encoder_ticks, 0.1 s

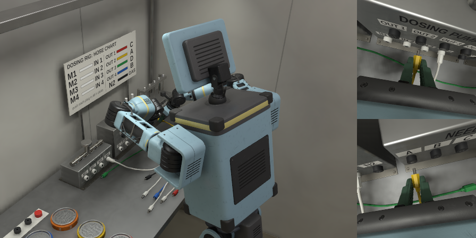R joints 98 42 -103 87 65 -47 39, 619 -238 68, 49 14 -86, 29 -96 1, 15. L joints 109 4 -112 85 -114 73 -72, 549 -9 113, 49 11 -87, 30 -95 5, 15. Torso joints 489. Base. Camera -768 1066 1218, 59 -62 -51, -70 -71 4
3161,2531,876,3038,2791,1512,2496,15,3294,2091,777,3013,751,2875,1224,15,489,0,0,2048

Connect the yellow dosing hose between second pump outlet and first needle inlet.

3157,2530,876,3037,2783,1516,2498,0,3292,2091,776,3012,748,2872,1223,0,489,0,0,2048
